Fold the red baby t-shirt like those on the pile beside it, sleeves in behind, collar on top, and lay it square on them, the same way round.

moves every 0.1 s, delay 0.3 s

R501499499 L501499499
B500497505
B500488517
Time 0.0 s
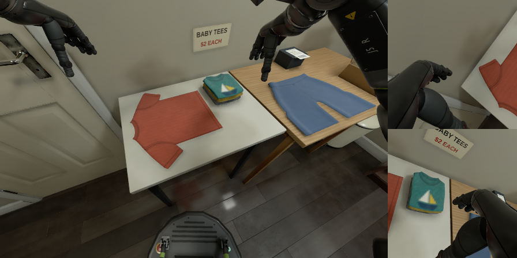C554 R551552351500600500502500600096t515488623i521606624m504606625r487607622l472604602e607546292 L426545347500600500498500400096t515512623i521394624m504394625r487393622l472396602e380540275

B501476533
B503465547
B504458558
B504453564
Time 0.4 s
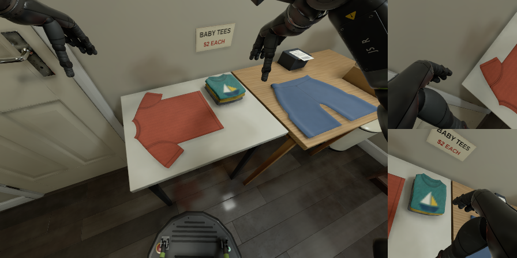C554 R551552351501600500502500600096t515488623i521606624m504606625r487607622l472604602e609546291 L427546347501600499498499400096t515512623i521394624m504394625r487393622l472396602e381540277

B504452567
B504453567
B503457560
L499499499 B502464550
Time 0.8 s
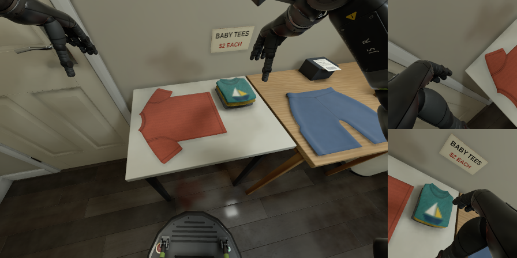C554 R551552351500600500502500600096t515488623i521606624m504606625r487607622l472604602e607546289 L426545347500600500498500400096t515512623i521394624m504394625r487393622l472396602e379540279

B502473537
B501485520
hold
hold
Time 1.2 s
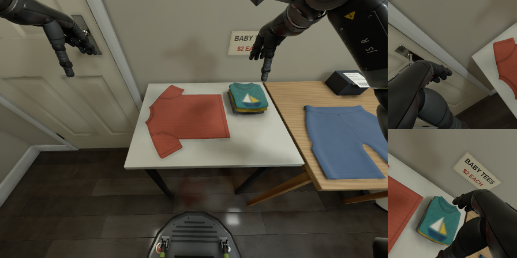C554 R550553351500600500502500600096t515488623i521606624m504606625r487607622l472604602e606546291 L426545347500600500498500400096t515512623i521394624m504394625r487393622l472396602e378541277

hold
hold
hold
hold
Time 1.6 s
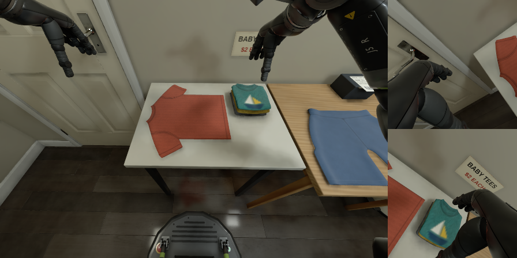C554 R551552351500600500502500600096t515488623i521606624m504606625r487607622l472604602e608546292 L426546347500600500498500400096t515512623i521394624m504394625r487393622l472396602e380541275

hold
hold
R498502497t500501500i500499500m500499500r500499500l500499500 L505501496r500501500l500501500
R497505494500499500500t500506502i500497501m500498500r500497500l500498501e504499497 L511503492500501500500t500494502i500503501m500502500r500503500l500502501
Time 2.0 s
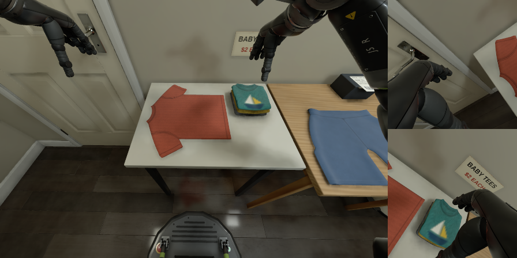C554 R551552351500600500502500600096t515488623i521606624m504606625r487607622l472604602e607546292 L426545347500600500498500400096t515512623i521394624m504394625r487393622l472396602e379540275

R496507492500498500500t500502501i500499501r500498500l500499501 L515505489t500498501i500502501r500502500l500501501
R495507492t500509502i500494501r500495500l500497502 L517506488500502500500t500493502i500504501m500502500r500504500l500502501
R494510491500498500500t500514502i500491502m500497500r500497500 L518508488t500480504i500511503m500508501
R494512491500498500500t500504500i500497500m500495500r500496500l500498501 L519509487500502500500t500497500i500503500m500505500r500505500
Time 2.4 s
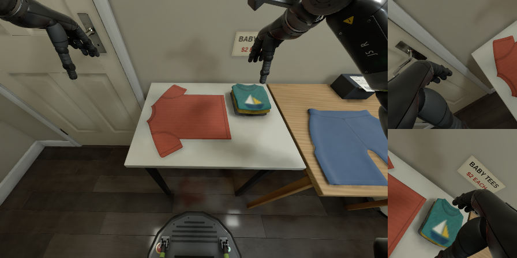C554 R550554350500600500501500600096t515491624i521604625m504605625r488605622l472603603e608546292 L429547345500600500497500400096t515510624i521396625m504395625r488395622l472397603e380541275

R493512490500498500500m500495500r500496500l500497501 L521511486500502500500t500501499i500499499m500504500l499500500
R493513489500498500500t500496499i500504498m500495500r500495500l500496502 L522512485500502500500t500506498m500503500r500505500l499501501
R493515489500497500500i500500498m500495500r500495500 L522514485500502500500i500496498m500503500
R493515490500497501500t500502499i500498498m500495500r500495500l500497501 L522515485500503500500i500499498m500504500r500505500l500502501
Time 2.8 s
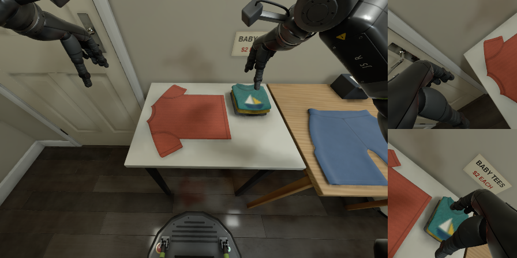C554 R547559346500600500498500600083t515499625i521593628m504601625r488600622l472600605e609548291 L436551340500600500495500400082t515500626i521405627m504401626r488400622l473402606e380542276

R492516490500498500500t500505499m500495500r500495500l500497501 L523516485500503500500t500500499i500500499m500504500
R492517489500498500500t500504500i500495499m500495500r500495500l500497501 L523517485500503500500t500498500i500492498m500504500r500505500l500503501
R492517490500497500500t500504500i500497500m500495500r500495500l500496501 L522518485t500497500m500505500r500504500l500504501
R493517491500497500500t500504500i500496500m500495500r500495500l500494501 L521520485500502500500t500494500m500505500r500505500l500503501e502504504
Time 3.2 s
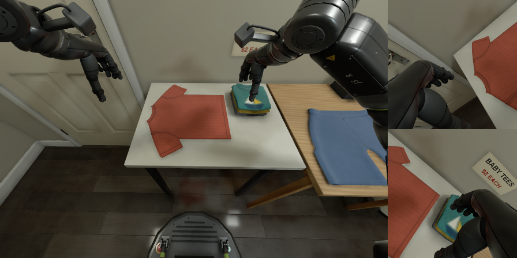C554 R544565342500600500495500600080t515498625i521592626m504595625r488594622l472594607e610552290 L446557334500600500491500400084t515503625i521405627m504404626r488405622l472404606e380544277

R494519491500497500500t500508500i500496500m500495500r500495500l500494501 L521521486500503500500t500492500m500505500r500505500l500504502
R494519491500497500500t500505500i500494500m500495500r500495500l500494501 L521521486500503499500t500496501i500503501m500501500r500499500l500499500
R494519492500497500500t500508500i500496500m500495500r500495500l500495500 L520522487500503499500t500483500i500511502m500505499r500499500l501500500
R494519492500497500500t500505500i500496500m500493500r500495500l500494500 L518523488500503500500t500499499i500503500m500504500r500505500l500506501
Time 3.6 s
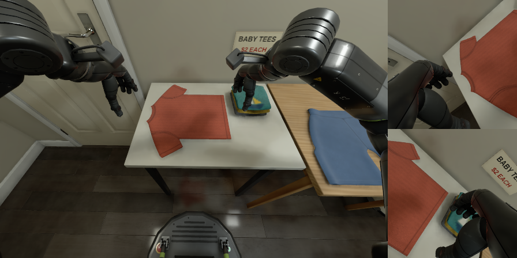C554 R540573339500600500491500600070t515504625i521588626m504589625r488588622l472588609e611555289 L455566328500600500488500401080t515498625i521397625m504410626r488410622l472408608e382546279

R494519493500497501500t500508500i500496500m500495500r500495500l500495500 L517522489t500495499i500505499m500505500r500505500
R495518494t500503500i500495500m500495500r500495500l500495500 L516522489500502500500i500506498m500505500r500507500l500507501
R495518495500499500500t500503500i500495500m500495500r500495500 L515522490500502500500t500497500i500509499m500505500r500505500l500504500
R495518495t500503500i500495500m500495500r500495500l500497500 L513522491500502500500t500497500i500511500m500505500r500505500l500504500
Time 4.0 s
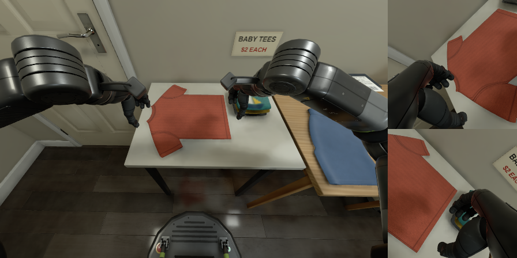C554 R537582335500600500486500599056t515512625i521583626m504582625r488582622l472581609e612560288 L463576323500600500483500401064t515488625i521404626m504415625r488413622l473412609e384550282

R496518495t500504500i500495500m500495500r500495500l500498500 L512522491t500497500i500513500m500505500r500505500l500503500
R497516496t500504500i500494500m500495500r500495500l500497500 L511522492t500497500i500512500m500505500r500505500l500504500
R497516497t500505500m500496500 L510521493t500497500i500505500r500505500
R497515497t500505499i500497499m500499499r500497500l500497500 L508521495t500496500i500505500m500503500r500505500l500503500e505509503
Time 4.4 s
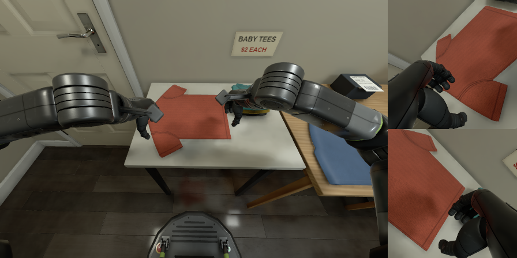C554 R535590334500600500485500599045t515516625i521577626m504576625r488576622l472577609e612564287 L469586319500600500481500402054t515487625i521415625m504421625r488419622l472418610e387554285

R497513497t501517496i500491498m500496499 L507519495t500496500m500502500r500503500l500503500
R498512497t500503500i500498500m500497500r500498500l500498500 L506517495t500496500i500504500m500503500r500503500l500503500
R499511498t500505499i500497500m500498500 L505515496i500501500m500501500r500501500
R499508499t499494502i500503501m500500501 L504512497t500487498i500506499m500504499
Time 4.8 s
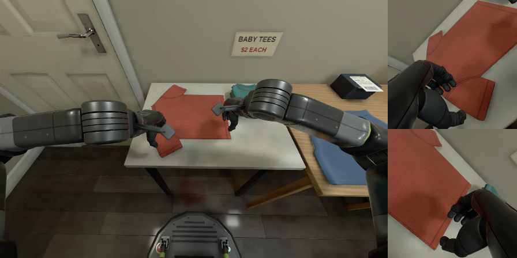C554 R534598333500600500485500599034t515522624i521571625m504572625r488571622l472573609e612568286 L473596317500600500481500402043t515483625i521425625m504425625r488425622l472422610e390559288

R499504499 L502507498t500497499i500501500m500501500
Lt499500500
R500499499m500499500 Lt500505501m500499501
hold
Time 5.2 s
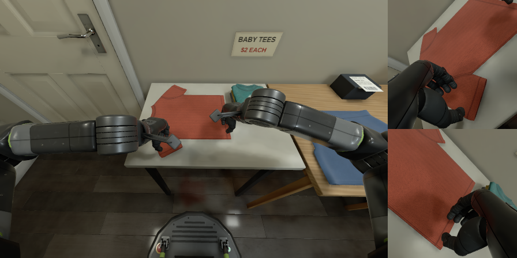C554 R533602332500600500485500599027t515527624i521568625m504570625r488570622l472572609e612570285 L475602315500600500481500402032t515475624i521429625m504429625r488427622l472425610e391563288

Lt500501500
hold
R500498499 L500498499
hold
L500498499
hold
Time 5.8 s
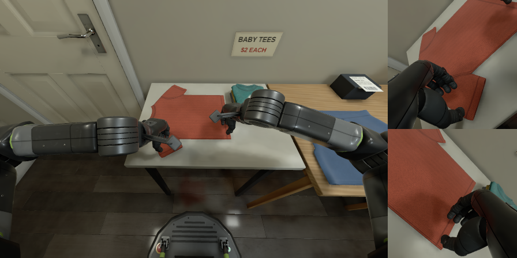C554 R533602332500600500485500599030t515524625i521569625m504569625r488570622l472572609e612571285 L475602315500600500481500402036t515479624i521428625m504428626r488427622l472425610e391564288

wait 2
R500501499 L500501499
R500503499 L500504499
R500506499 L500506499
R500507499 L500507500
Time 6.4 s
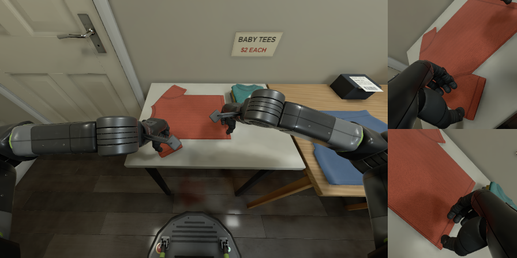C554 R533602332500600500485500599030t515524625i521569625m504569625r488570622l472572609e612571285 L475602315500600500481500402036t515479624i521428625m504428626r488427622l472425610e391564288

R501508499 L500508500
R501509499 L500509499
R500509499 L500509499
R500508499 L500508499
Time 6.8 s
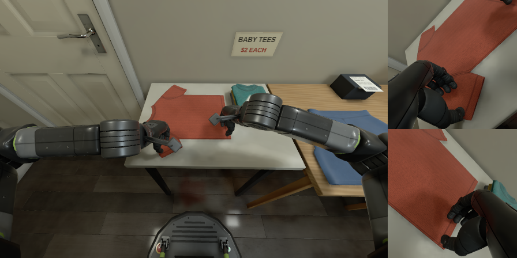C554 R533605332500600500485500599030t515524625i521569625m504569625r488570622l472572609e612572285 L475605315500600500481500402036t515479624i521428625m504428626r488427622l472425610e391565288

R500506499 L500506499
R500504499 L500504500
R500502499 L500503500
L500501499
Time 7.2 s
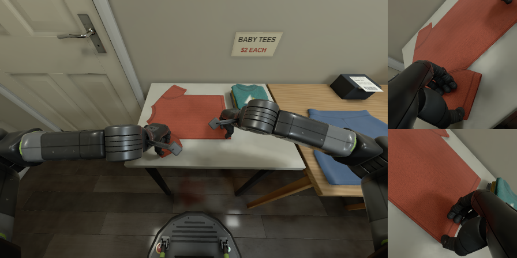C554 R533609332500600500485500599030t515524625i521569625m504569625r488570622l472572609e612574284 L475609315500600500481500402036t515479624i521428625m504428626r488427622l472425610e391568287

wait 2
Ri501500500 Li501499500m499499499
hold
L500500499
R500501500 L500501499
Rt500504499i500499500r500495500l500495500 L500501500t500499500m500499501r500504500l500504500
R500501500t501509498i499496499m500498499r500494500l500494500 L500501501t501489498i499505499m501502500r500505500l500506500
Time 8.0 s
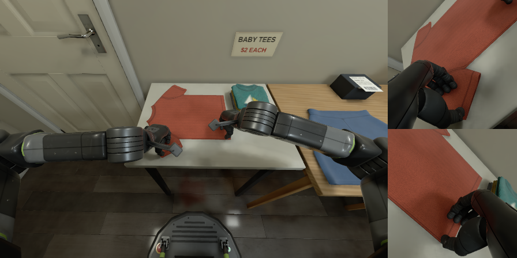C554 R533610332500600500485500599030t515524625i521569625m504569625r488570622l472572609e612574283 L475610315500600500481500402036t515479624i521428625m503428625r488427622l472425610e391569287

R499501501t502518495i499492498m500496499 L501501502t502475493i499512497m501506499
R499501502t503526491i499487496m500493498 L501501502t504463486i499520495m501510497r500503500
R500500502t504532485i500483494m500491497r500499500l501498500 L500501502t504467485i500519494m500510497r500503500l500503500
R500499501t503524488i500486495m500492497r500498500 L500499502t502480491i500514496m500509498r500505500l500504500
R500499501t502520490i500486495m500493498r500497500l500497500 L500499502t502483492i499515495m500507499r500505500l500505500
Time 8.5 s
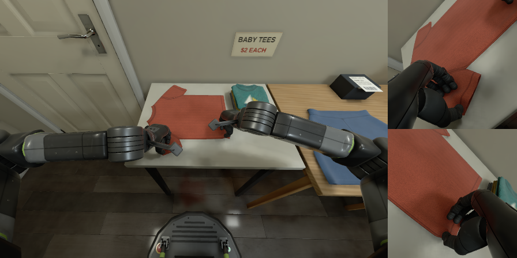C554 R533611333500600500485500599019t516532623i521566624m504567624r488564622l472567609e612574284 L475610316500600500481500402023t516469622i521432624m504430624r488431622l472430610e391569287

R499499501t502517491i499485495r500497500l500497500 L501499502t502485493i499515496r500505500l500505500
R499499502t502518490i499483494m500493498r500497500l500496500 L501500502t502483491i499517494m500505499r500505500l500505500
Rt502517491m500493498r500497500l500496500 L501500502t502485493i500517495r500504500l500505500
R500500502t503519489i498482493m500493498r500497500 L500500502t502483491i499518494m500505499r500504500
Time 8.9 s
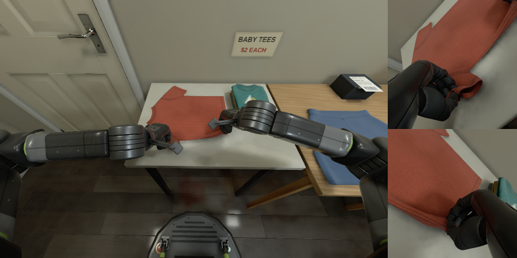C554 R533611334500600500485500599000t517549617i521561623m504560622r488562621l473565609e612574284 L475611317500600500481500402000t517451618i521439623m504440622r488436622l472434610e391569287

Rt502519490m501493498r500497500l500497500 L500500502m500505499l500503500
R500500501t503520488i498481492m501492497 L500500502t502478488i498520492m500507498r500503500l500502500
R500500501t504521488i500480492r500498500 Lt503477487i499521492l500502500
Rm500491497l500499500 L500501501r500502500l501502500
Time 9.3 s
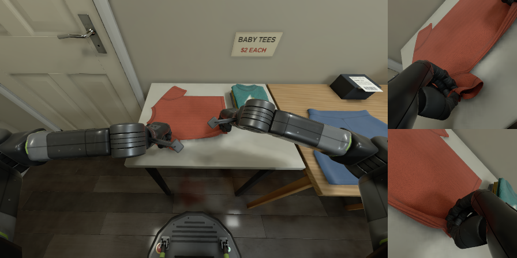C554 R533611335500600500485500599000t517550618i522559624m504558623r488558621l472560609e611574284 L476610318500600500481500402000t517452619i522440625m504442622r488441622l472440610e392569287

Rt503520489l500499500 Lt502479489m501506498r500502500
Rt502517490i499480492r500498500l500498500 Lt501482491i496519493r500502500l500502500
Rt502518490i499479492m501491496l500498500 Lt501480489i495520492m501506498r500502500l500502500
Rt503519488i500478491m501490496 Lt503477486i495522491m500508497
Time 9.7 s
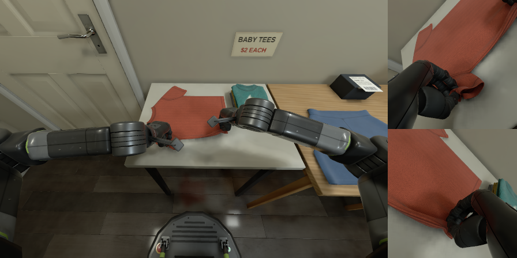C554 R533610335500600500485500599000t517552618i520560625m504558624r488556621l472558609e611574285 L476610319500600501481501402000t518451619i524440625m504445623r488444622l472442610e392569287

Rt504521487i501478490r500498500l500499500 Lt503476485i495523490r500502500l500502500
Ri497480491m501489495l500498500 Lt503475485
Ri495487494r500498500 Lm501508497
Rt506517489i499485493 Li494522490l500501500
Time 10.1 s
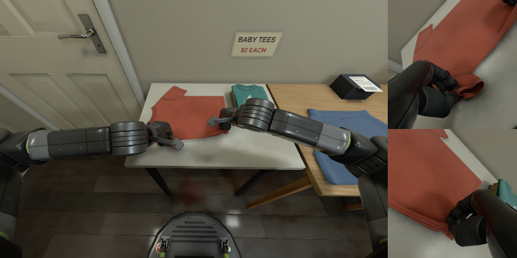C554 R533610335500600500485500599000t517554618i523556625m504557625r488554622l472556609e611574285 L476610320500600501481501402000t518450619i526442625m504445623r488447622l472444610e392569288

Rm501488495 Li494523490m502509496r500501500
Rt504517489i496488494 Lt504475485l500501500
Ri500486494 Li497525489m502510496
Ri501487493r500499500l500499500 Lt504475484r500501500l500501500
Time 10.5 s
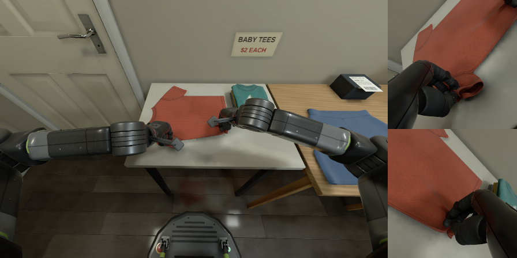C554 R533611335500600500485500599000t515557616i524549622m504558625r488552622l472554609e611574285 L476610319500600501481501402000t516449619i525442626m503445624r488448622l472446610e392569288

Ri501487493
Rt508518489i501487493m503486493 Lm501511495
Ri500488494 Li498527488
R500500499 L499499500
R500498499499500500500 L499494501498500501500
R500496500 L500488502e502490505
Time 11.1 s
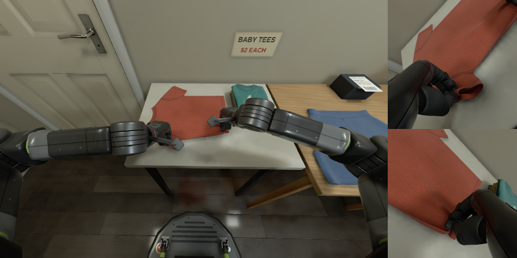C554 R533610336500600500485500599000t512557616i520547622m502559626r488551622l472553609e611574285 L476610320500600501481501402000t515448620i521440627m504444625r488449622l472447610e392569288

R501494500499500500500m503485493 L500483503499500500500
R501492499498500500500 L500482504498500500500
R500491499498500500500 L500482507497500500500
R500493500497500499500 L501483510496499501500
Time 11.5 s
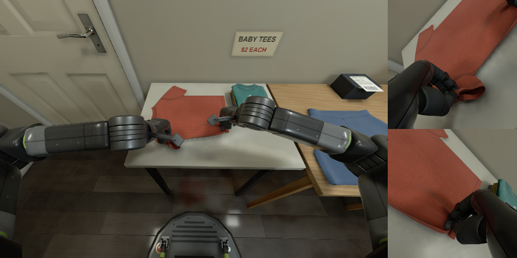C554 R533609335500600499485501599000t513558616i521547621m502559626r488551621l472553609e611574285 L476607320500600499481499402000t516448620i522440627m504444625r488450622l472447610e392566288

R500493501495501499500 L501483511495499501500
R500493502494501499500 L501484513495499501500
R500494502495501499500 L500486515495499501500
R500495502495501499500 L500488516496498501500
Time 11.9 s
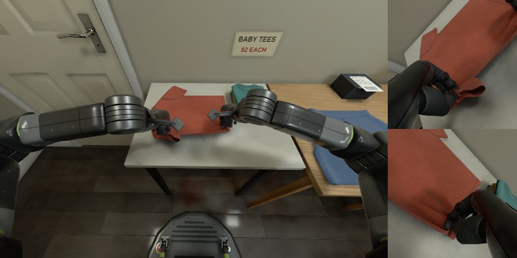C554 R533607335501600495485505599000t513558616i521547621m503559627r488551621l472553609e610572286 L476600323499600494481494402000t516448620i522440627m504444625r488450622l472447610e394562290

R500495503495501500500 L500490516496498501500
R499496503496501500500 L500492515497499501500
R499497502497501499500 L500493513497500500500
R500498501 L500496507
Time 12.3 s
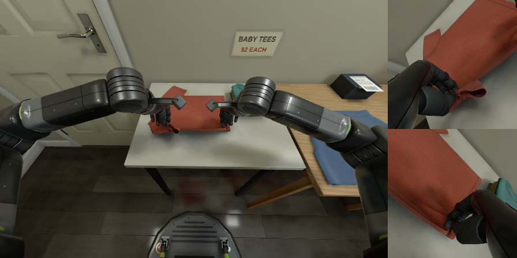C554 R533604336502599487487513598000t513558616i521547621m503559627r488551621l472553609e608570289 L476595330498599487484487402000t516448620i522440627m504444625r488450622l472447610e397559293

L500498502l500501500
R500499499500500500500
hold
L500499499
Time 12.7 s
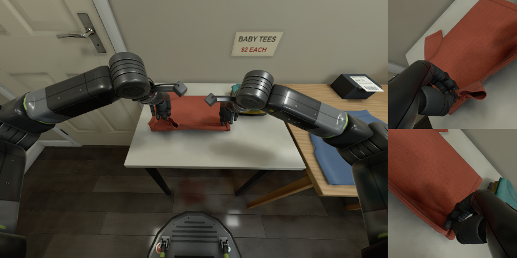C554 R533604337502599483488517598000t513558616i521547621m503559627r488551621l472553609e606569290 L476593334498598483484483403000t516448620i522440627m504444625r488450622l472447610e399557295

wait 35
R501499501499500500500 L500499504499499501500
R501499502497501500500 L500500510497499501500
R500499504496501500500 L500500515496499500500e507496505
R500499505496501500500 L500501518496498500500
R500499506496501500500 L500502519496498501500
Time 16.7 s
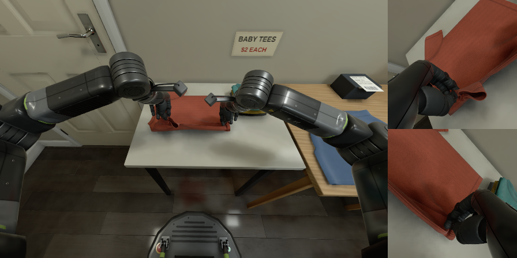C554 R533604337502598482488518598000t513558616i521547621m503559627r488551621l472553609e606569290 L476593335497598482485482403000t516448620i522440627m504444625r488450622l472448610e400557296

R501499506495501499500 L500504520495498501500
R500499507495502499500 L500504522495498501500
R500500507495502499500 L500505522495498501500
R501501507495501499500 L501507521495498501500
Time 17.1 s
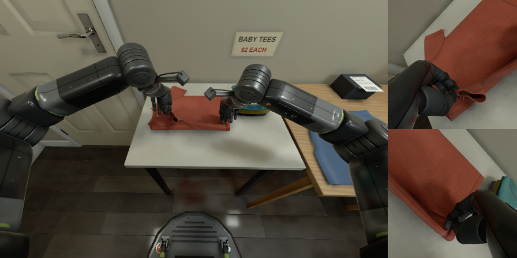C554 R533604339502597476490524597000t513558616i521547621m503559627r488551621l472553609e604568292 L476594342497597476487476404000t516448620i522440627m504444625r488450622l472448610e403556298

R501501506495501500500 L501508521496498500500
R500501506495501500500 L500510520496498500500
R500502506495501500500 L499512518496499500500
R500503505496500499500 L500512516496499500500
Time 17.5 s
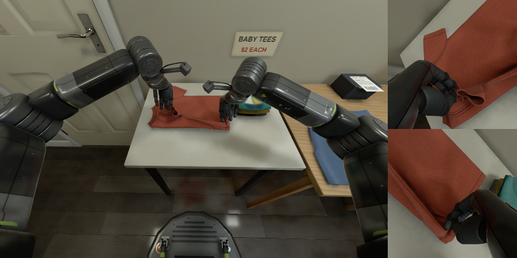C554 R533604342503595469492532595000t513558616i521547621m503559627r488551621l472553609e601567294 L476596352497595468490468406000t516448620i522440627m504444625r488450622l472448610e410557302

R501504504496500499500 L500512514496499501500
R501503504497501500500 L500510511497499501500
R500502503498501500500 L500508508498499500500
L500504504
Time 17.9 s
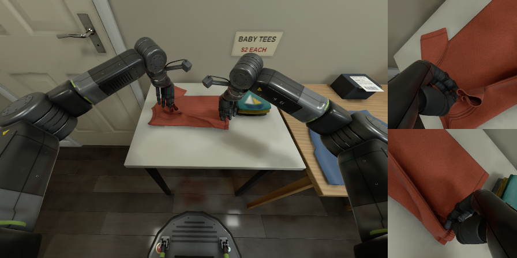C554 R533605345503592462493538592000t513558616i521547622m503559627r488551621l472553609e598567296 L477601360497592461492461408000t516448620i522440627m504444625r488450622l472448610e416558304

hold
R501499499500500500500
R501499499
hold
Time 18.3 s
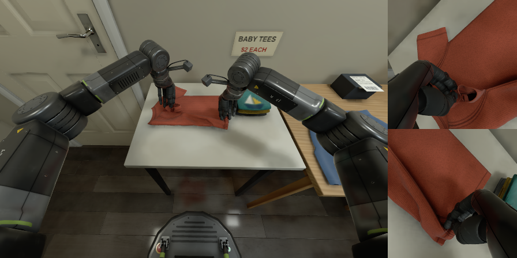C554 R533607346503591458494542591000t513558616i521547622m503559627r488551621l472553609e596567297 L477605363497590457493457410000t516448620i522440627m504444625r488450622l472448610e420559306

hold
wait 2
R500499500 L499497497
L499495495
R500498501 L500495493
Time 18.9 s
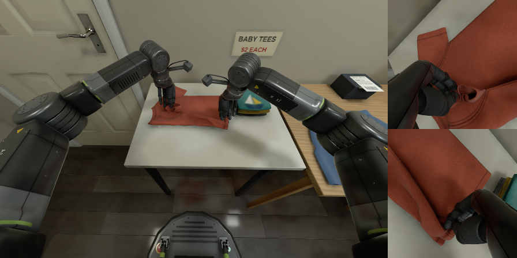C554 R534607346503591458494542591000t513558616i521547622m503559627r488551621l472553609e596567297 L477605363497591458493458410000t516448620i522440627m504444625r488450622l472448610e420559306

R500498502 L500495491
R500499502 L500496490
R500499502 L500498490e495497499
R500499502 L500499490
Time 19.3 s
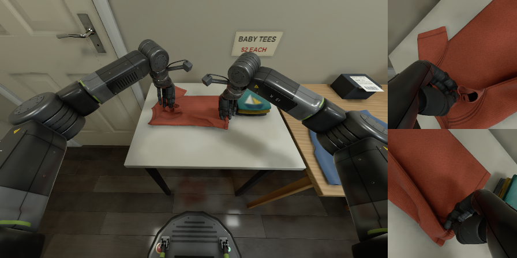C554 R534607347503591458494542591000t513558616i521547622m503559627r488551621l472553609e596567297 L477604361497591458493458410000t516448620i522440627m504444625r488450622l472448610e419559305

L500499491
R501498501 L500500491
R501499501 L500501493
L500500496
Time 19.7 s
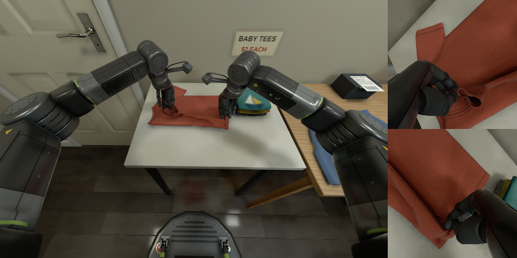C554 R534607348503591458494542591000t513558616i521547622m503559627r488551621l472553609e595567297 L477603357497591458493458410000t516448620i522440627m504444625r488450622l472448610e416558304

hold
hold
hold
R500498498 L500494497501500500500
R500497498 L499489495502500500500
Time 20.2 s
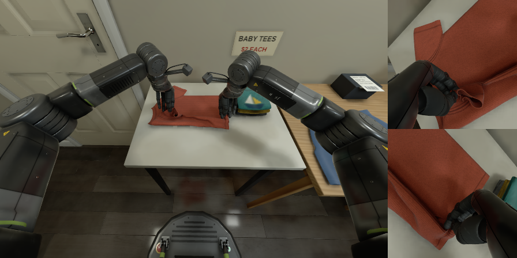C554 R534607349503591458494542591000t513558616i521547622m503559627r488551621l472553609e595567298 L477604355497591458494458410000t516448620i522440627m504444625r488450622l472448610e415559304

R500497497501500500500 L499484493503500500500
R500497497 L499482491503500500500
R500497496502500500500 L498482489504500500500
R500497496 L499483486504500500500
R500497496502500500500 L499484483505500500500
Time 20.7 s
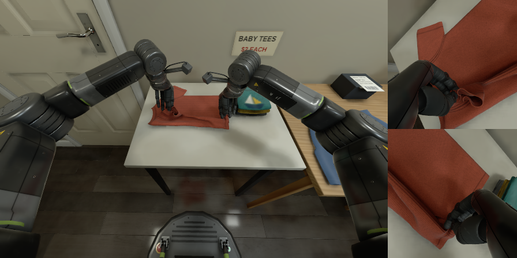C554 R534606348503591459494541591000t513558616i521547622m503559627r488551621l472553609e595567297 L476600354497592460493460409000t516448620i522440627m504444625r488450622l472448610e413558303

R500496496502500500500 L499486481505500499500
R500496495502500500500 L499488479505501499500
R500497496502500500500 L499490477505501500500
R500497496 L500493476506501500500
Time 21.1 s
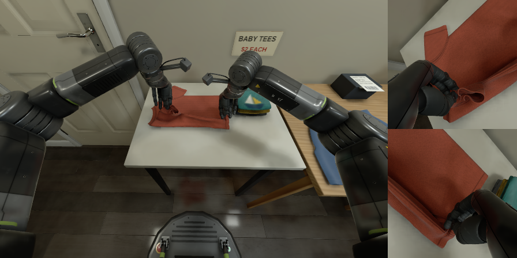C554 R534605347503592461494539592000t513558616i521547622m503559627r488551621l472553609e597566297 L476593349497594466493466406000t516448620i522440627m504444625r488450622l472448610e409555301

R500497496501500500500 L500496477506501500500
R501497496502500500500 L500499479505501499500e490499493
R501497497 L500502481504501499500
R500497497501500500500 L500503484503501500500
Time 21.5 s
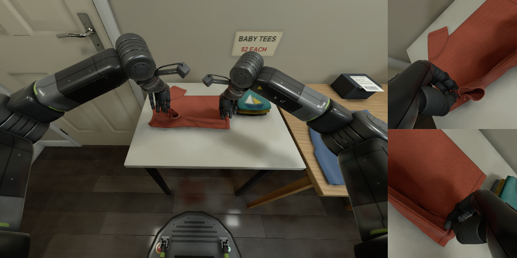C554 R534604346503593463494537593000t513558616i521547622m503559627r488551621l472553609e598566296 L476590340498597475492475404000t516448620i522440627m504444625r488450622l472448610e403555298

L500504488502501500500
R500499498 L500502493
hold
hold
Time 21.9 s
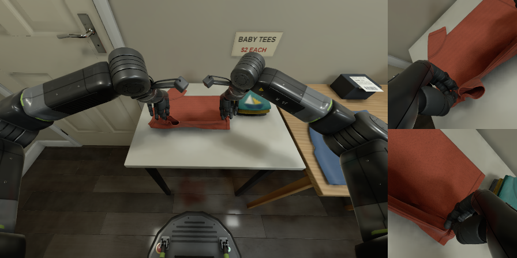C554 R534604345503594465494535594000t513558616i521547621m503559627r488551621l472553609e599566296 L476591333498598481490481402000t516448620i522440627m504444625r488450622l472448610e399555296

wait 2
L500499500
R500499500 L500501503
R500499501 L500503507498500500500
R500500502499500500500 L500504511496499501500
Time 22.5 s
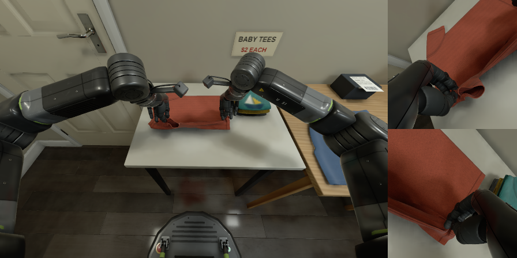C554 R534604345503594465494535594000t513558616i521547621m503559627r488551621l472553609e599566296 L476592331498598482490482402000t516448620i522440627m504444625r488450622l472448610e399556295

R500501503498500500500 L500504514496499501500
R500501503497500500500 L500506516495499500500
R500501503497500500500 L500507517494499500500
R501501503497500500500 L501508518494499501500
